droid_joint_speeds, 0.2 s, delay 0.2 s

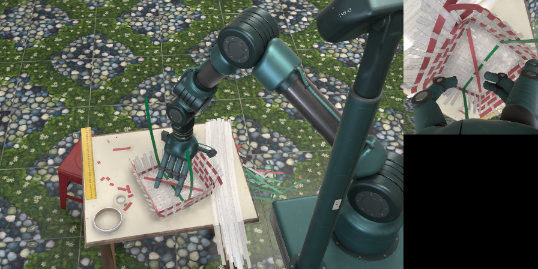R joints -45 52 105 -3 24 -98, 401 405 69, -4 3 -100, -81 59 5, 48, tips 0 -35 129, 35 101 130, 12 32 130, -12 32 130, -35 101 130. Camera -636 563 1339, 67 -14 -73, -18 -98 2

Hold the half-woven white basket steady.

[0.00, 0.19, -0.07, 0.00, -0.12, -0.01, 0.61, 0.000, 0.000, 0.000, 0.000, 0.000, 0.000, 0.000, 0.000, 0.000, 0.000, 0.000, 0.000, 0.000, 0.000, 0.000]
